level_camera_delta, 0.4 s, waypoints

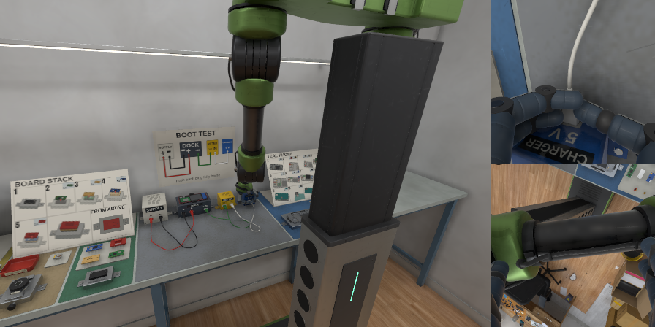R 551 -39 947, -27 91 -32, 61 42 67, 126, tips 0 -75 146, 12 74 147, -12 74 147. L 45 649 1101, 35 93 11, -91 36 -22, 0, tips 0 9 129, 12 -1 126, -12 -15 132. Base. Camera 1525, 1 35 94, 100 -2 0

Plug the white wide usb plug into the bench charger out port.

R499500504500500500500i500500500m500500500 L502499499501500499500t500488492i500502500m500514493 B500500500
